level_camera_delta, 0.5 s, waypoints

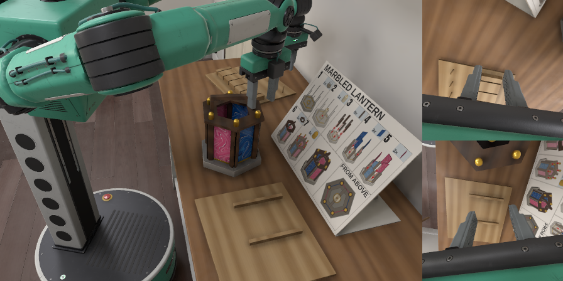R 124 451 722, 0 100 0, 83 0 56, 50. L 252 546 1071, -1 100 1, -86 -1 -51, 33. Base. Camera 740, 1 63 78, 100 -1 0

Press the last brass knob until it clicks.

R497487474500500500500 L500500500 B500500500
